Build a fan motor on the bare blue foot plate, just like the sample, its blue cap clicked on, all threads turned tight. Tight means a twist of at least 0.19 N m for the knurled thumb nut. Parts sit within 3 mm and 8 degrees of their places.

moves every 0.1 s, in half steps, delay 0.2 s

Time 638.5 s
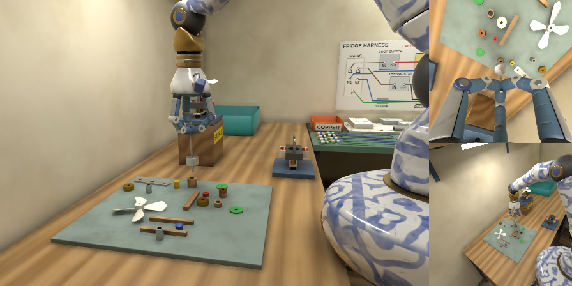C514 R487537427500600500402499522000t500494632i508504632m493504631e551437395

R597434546
R611456553
R617470556
R618472557500502497500
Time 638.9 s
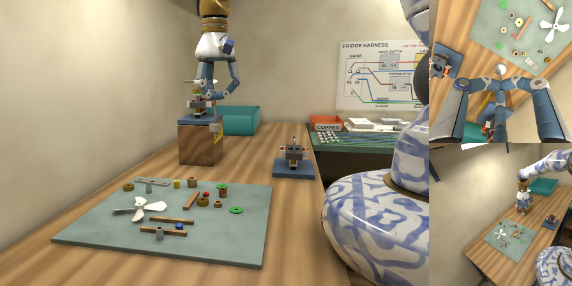C514 R503520435499600500402499522000t500494632i508504632m493504631e564429390

R618472557m516492487
R618474557
R619478559
R615488557
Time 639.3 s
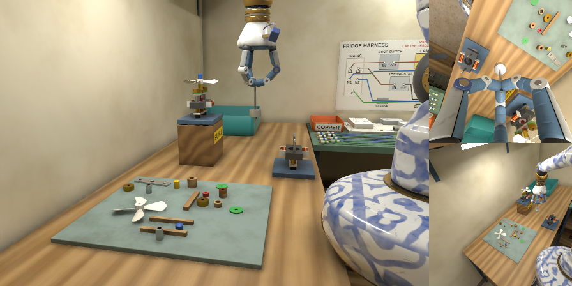C514 R529513448499600500403499523000t500494632i508504632m493504632e575425385

R597522546
R574556535
R542570521
R517566509
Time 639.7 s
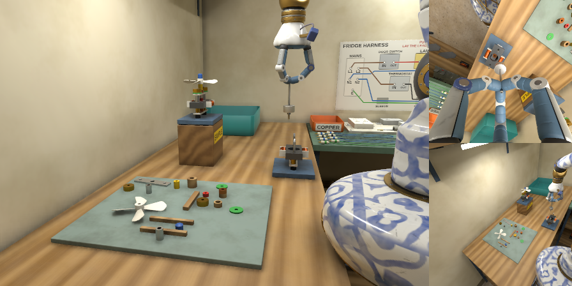C514 R552515458499600500403499523000t500494632i508504632m493504632e580424386

R504550502
R500530500
R500514500
hold
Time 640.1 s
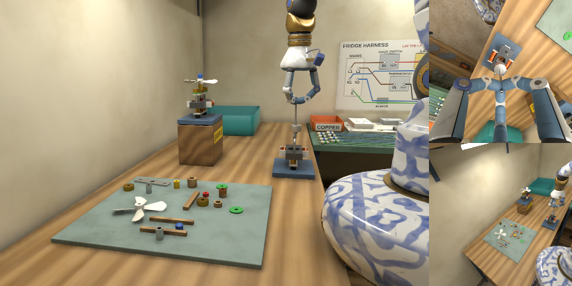C514 R555528460500600500403500523000t500494632i508504632m493504632e579426392

hold
hold
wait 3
R497510500
R496524498
